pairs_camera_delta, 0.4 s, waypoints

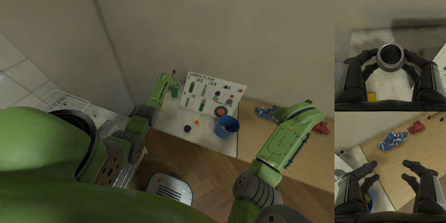R 603 30 590, 56 5 83, 61 65 -46, 56, tips 18 -36 147, 18 36 146, -18 35 146, -18 -35 146. L 67 -233 952, 32 -11 94, 89 37 -26, 48, tips 18 32 146, 18 -32 146, -18 -32 146, -18 33 146. Base. Camera 795, 0 -57 -82

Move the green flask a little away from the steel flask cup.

R: grip=+1 thumb thumb_x=+0 thumb_y=+0 thumb_z=-1 index index_x=+0 index_y=+0 index_z=+0 middle middle_x=+0 middle_y=+0 middle_z=+0 ring ring_x=+0 ring_y=+0 ring_z=+0 | L: position x=+1 y=-1 z=-1 grip=-17 thumb thumb_x=+0 thumb_y=-30 thumb_z=-11 index index_x=+0 index_y=+40 index_z=-17 middle middle_x=+0 middle_y=+41 middle_z=-17 ring ring_x=+0 ring_y=-42 ring_z=-18 | base forward=+0 left=+0 turn_left=+0.0
